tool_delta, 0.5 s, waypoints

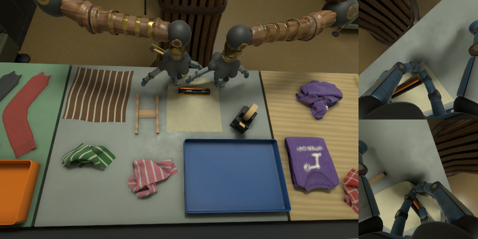R 25 758 512, -2 100 6, 95 0 31, 195, tips 0 -141 158, 3 0 173, 0 140 160, -15 0 180. L 231 759 513, -1 100 7, 99 0 14, 195, tips 0 142 158, 6 0 176, 0 -140 160, -13 0 180. Base. Camera 800, 6 93 37, 100 -7 0

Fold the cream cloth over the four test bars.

R486496488500510500500t500501500i496500498m500500500r503500499 L485498488500509500500t500500500i497500498m500500500r502500499 B500500500
